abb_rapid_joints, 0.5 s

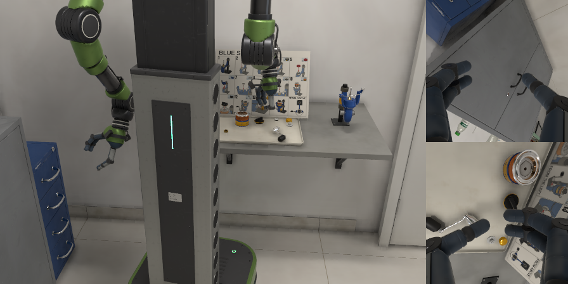R joints -3 -16 96 -11 -99 -31, 346 -203 867, 25 18 -95, 79 53 31, 18, tips 0 -18 130, 12 17 131, -12 17 131. L joints -16 -46 81 5 -67 85, -83 341 784, -23 66 -72, -54 -70 -47, 72, tips 0 45 145, 12 -44 146, -12 -44 146. Torso joints 824. Base. Camera -1352 -449 1567, 86 23 -45, 26 -97 0
T_ROB_R: MoveAbsJ [-3.1,-15.7,96.2,-10.8,-99.5,-31.3], vmax, fine, tool0;
T_ROB_R: g_MoveTo 17.8;
T_ROB_R: Set_thumb [0.0,-17.9,129.6];
T_ROB_R: Set_index [11.5,16.8,130.8];
T_ROB_R: Set_middle [-11.5,17.0,130.6];
T_ROB_L: MoveAbsJ [-16.1,-45.9,81.3,5.4,-66.7,85.3], vmax, fine, tool0;
T_ROB_L: g_MoveTo 72.3;
T_ROB_L: Set_thumb [0.0,45.3,145.3];
T_ROB_L: Set_index [11.5,-44.3,146.1];
T_ROB_L: Set_middle [-11.5,-43.9,146.1];
Set_torso [823.9];
Set_base [0.0,0.0,0.0];

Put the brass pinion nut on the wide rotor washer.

T_ROB_R: MoveAbsJ [-32.9,0.0,68.6,-0.6,-111.1,-0.7], vmax, fine, tool0;
T_ROB_R: Set_thumb [0.0,-18.0,129.5];
T_ROB_R: Set_index [11.5,16.9,130.7];
T_ROB_R: Set_middle [-11.5,17.1,130.5];
T_ROB_L: MoveAbsJ [-15.9,-46.0,81.3,5.3,-66.7,85.2], vmax, fine, tool0;
T_ROB_L: g_MoveTo 72.8;
T_ROB_L: Set_thumb [0.0,45.6,145.3];
T_ROB_L: Set_index [11.5,-44.6,146.2];
T_ROB_L: Set_middle [-11.5,-44.2,146.1];
